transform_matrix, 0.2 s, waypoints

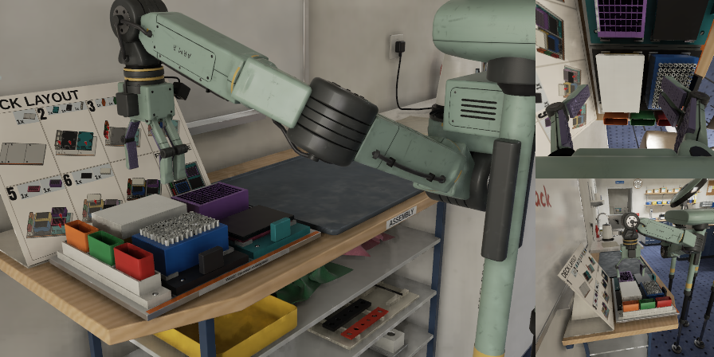R 602 386 146, 1 0 -100, -100 -2 -1, 102. Base. Camera -168 905 403, 66 -69 -29, -73 -69 -2
matrix: 0.017 -1.000 0.014 0.602 -1.000 -0.017 -0.002 0.386 0.002 -0.014 -1.000 0.146; gripper: 0.102
base: 0.000 0.000 0.000

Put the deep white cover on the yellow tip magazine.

matrix: 0.016 -1.000 0.012 0.569 -1.000 -0.017 -0.002 0.385 0.002 -0.012 -1.000 0.165; gripper: 0.120
